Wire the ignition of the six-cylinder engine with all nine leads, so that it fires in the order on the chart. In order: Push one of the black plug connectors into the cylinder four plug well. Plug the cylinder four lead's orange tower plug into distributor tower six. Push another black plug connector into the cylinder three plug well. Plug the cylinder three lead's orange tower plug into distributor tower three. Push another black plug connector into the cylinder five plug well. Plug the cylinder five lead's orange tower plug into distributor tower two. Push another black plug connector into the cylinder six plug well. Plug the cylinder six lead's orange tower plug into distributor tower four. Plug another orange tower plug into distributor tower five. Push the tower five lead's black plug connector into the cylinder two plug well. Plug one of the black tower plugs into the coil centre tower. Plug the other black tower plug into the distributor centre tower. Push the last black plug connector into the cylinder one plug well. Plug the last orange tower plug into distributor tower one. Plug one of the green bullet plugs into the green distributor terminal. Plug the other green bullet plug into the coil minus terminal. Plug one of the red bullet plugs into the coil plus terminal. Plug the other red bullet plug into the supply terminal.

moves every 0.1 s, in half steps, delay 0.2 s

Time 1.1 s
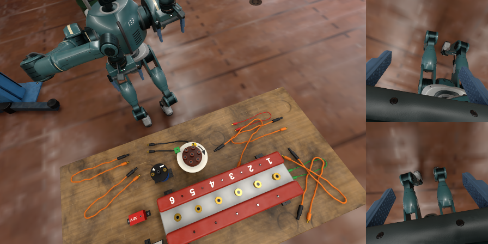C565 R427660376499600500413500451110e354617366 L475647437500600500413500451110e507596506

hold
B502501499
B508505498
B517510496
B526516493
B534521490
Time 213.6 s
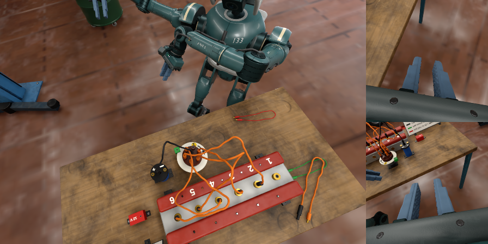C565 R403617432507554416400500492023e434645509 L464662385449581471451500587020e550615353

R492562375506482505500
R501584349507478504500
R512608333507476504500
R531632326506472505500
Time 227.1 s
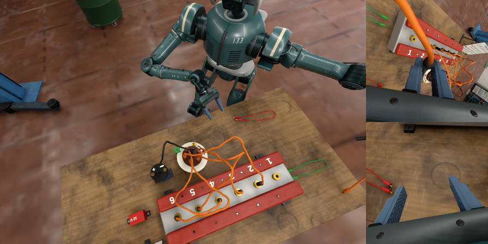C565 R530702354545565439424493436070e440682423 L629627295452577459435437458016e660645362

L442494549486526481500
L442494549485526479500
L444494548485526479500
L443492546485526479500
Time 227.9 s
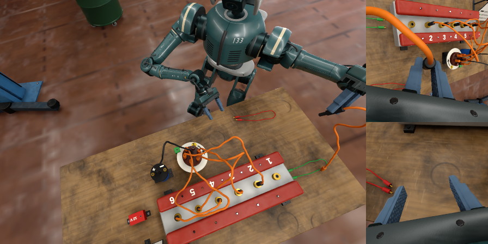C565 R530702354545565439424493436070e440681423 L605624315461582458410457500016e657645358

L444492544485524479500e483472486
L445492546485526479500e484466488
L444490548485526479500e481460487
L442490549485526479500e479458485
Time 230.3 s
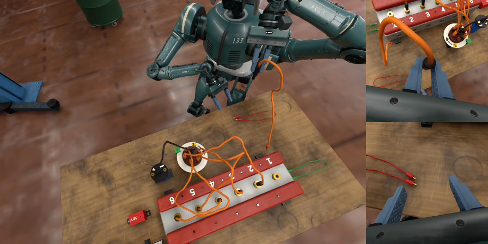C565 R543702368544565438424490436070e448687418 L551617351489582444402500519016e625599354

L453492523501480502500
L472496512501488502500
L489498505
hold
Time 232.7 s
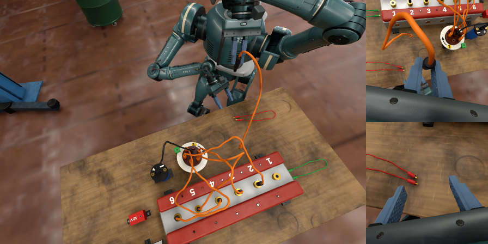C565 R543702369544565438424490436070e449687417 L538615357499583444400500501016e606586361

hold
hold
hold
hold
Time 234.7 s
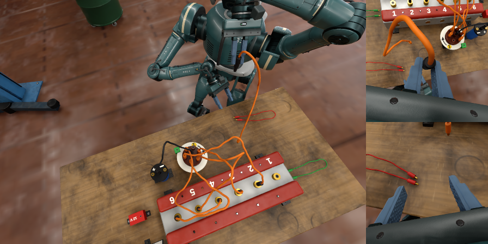C565 R543702369544565438424490436070e449687417 L538615357499583444400500501016e606586361

hold
hold
hold
hold
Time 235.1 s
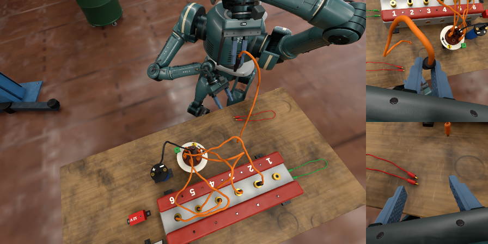C565 R543702369544565438424490436070e449687417 L538615357499583444400500501016e606586361

hold
hold
hold
hold
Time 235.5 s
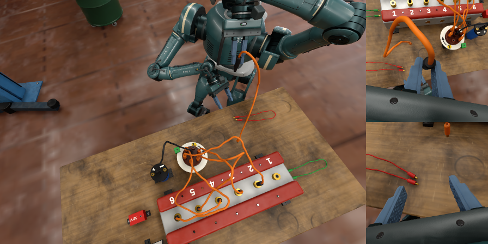C565 R543702369544565438424490436070e449687417 L538615357499583444400500501016e606586361

hold
hold
hold
hold
hold
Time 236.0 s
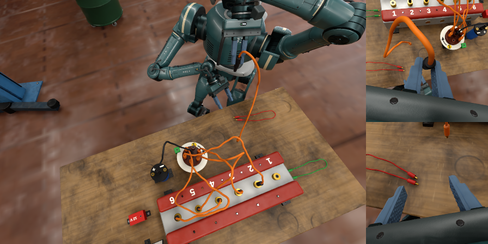C565 R543702369544565438424490436070e449687417 L538615357499583444400500501016e606586361

R499502498500500500465
R500504492
R501506481
R503510461499500502500
R504514443
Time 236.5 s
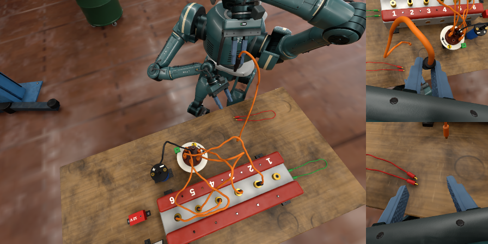C565 R543702368544565438424490436058e449687418 L538615357499583444400500501016e606586361

R505518427499500504500e515488474
R504520417e520486471
R506522415499502504500e525490472
R507520419e527492473
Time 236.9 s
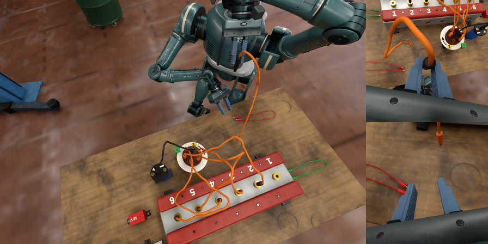C565 R544705357542566438424488436035e451686414 L538615357499583444400500501016e606586361

R513520427499500502500
R518518436
R522514449
R524512461
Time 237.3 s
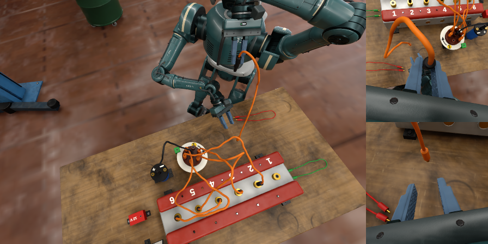C565 R546710340540567437424486437035e457684408 L538615357499583444400500501016e606586361

R522508475
R514506485
R506502492
hold
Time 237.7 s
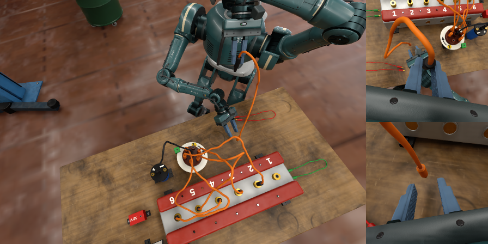C565 R551713331540567437424486436035e464684403 L538615357499583444400500501016e606586361

R500500500
hold
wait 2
R503498497
R510496491
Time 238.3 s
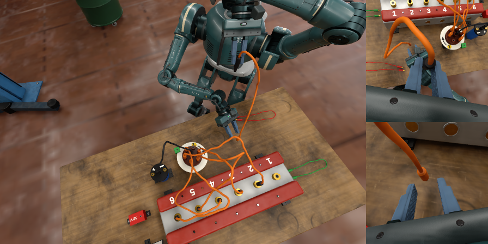C565 R551713330540566437424486437035e465684403 L538615357499583444400500501016e606586361

R514496485499500502500
R518500484
R516506485
R511510488
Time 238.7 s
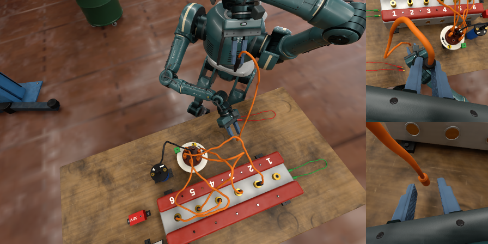C565 R554712327540566437424485437035e467683401 L538615357499583444400500501016e606586361

R506512492
R505508494
R503504497
hold
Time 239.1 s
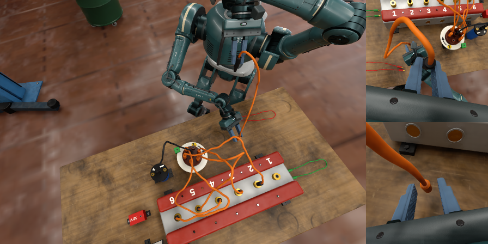C565 R556714325539567437424484437035e471684400 L538615357499583444400500501016e606586361

hold
R500500500500500500465
hold
hold
hold
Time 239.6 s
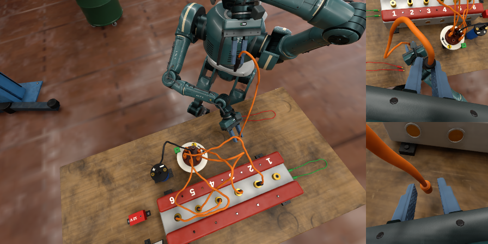C565 R556715325539566437424484437033e471684400 L538615357499583444400500501016e606586361

hold
hold
hold
hold
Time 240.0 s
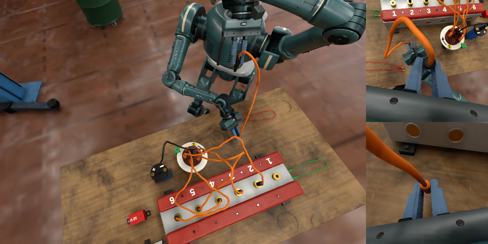C565 R556715325539566437424484437013e471684400 L538615357499583444400500501016e606586361

R497494505 L508504493499498498500
R490486509 L518508484501498498500
R480474508500504500500 L529514466
R469464507502506499500 L540520446502498499500
R457456503503510497500 L549526429e557538474
R447450497503514497500 L554532421501498498500e567536488
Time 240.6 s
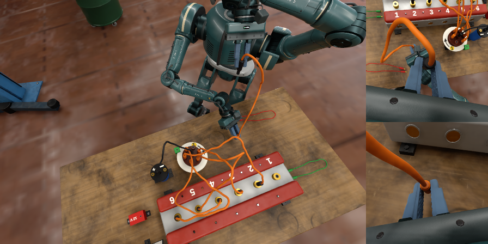C565 R554712326539566436424484437013e469683401 L542616354501583444400501500016e609589358

R441448493503518497500e468470504 L557536420501500498500e568540490
R441450491503518497500 L558538422e564552483
R438454489505518496500 L556544423499502498500e559558480
R434456491505520496500 L553546426499504498500e556560485
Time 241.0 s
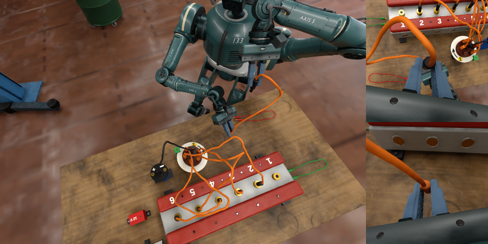C565 R543701326534567434417487445013e462678402 L553623337502584446400501499016e623597354

R434458491503522497500 L554548429500504500500e556562491
R436460490503522497500 L556550431500506500500
R434460489505524496500 L558552430500506500500
R434458489505524494500 L556552431500508500500
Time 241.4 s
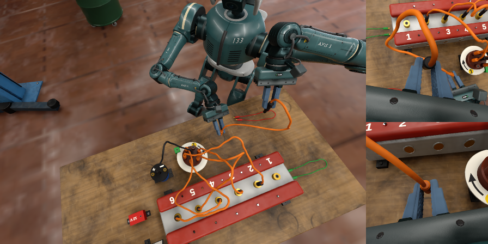C565 R529692324525568432410491458013e456673403 L565633321501584446400502501016e635610351

R430458490505524494500 L553554432500508500500
R429458488505524496500 L548552431498510501500
R431460487505524496500 L545556428498510501500
R435464486503522497500 L545562428498512501500
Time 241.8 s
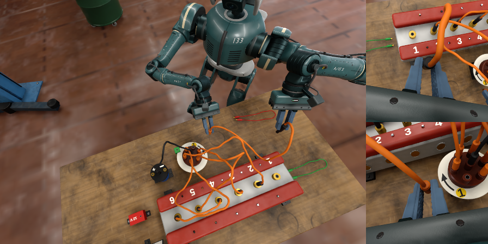C565 R515683322515570430404495474013e452669405 L577645306498585447400502507016e646625351

R443476484503520495500 L539568434496512501500
R454492478503518497500 L532572440497512503500
R472516471501512498500 L521580444499510502500
R490540466 L512586448498510501500
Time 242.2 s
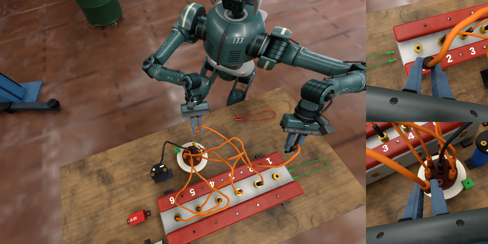C565 R501676319506572431400499490013e449665406 L586658291493584446401501516016e653636354

R496552468500502500500 L504586457498510501500
R501552475500502500500 L498580465499508502500
R502542485e506514500 L497566476499504502500
R500534494 L496550487498502501500
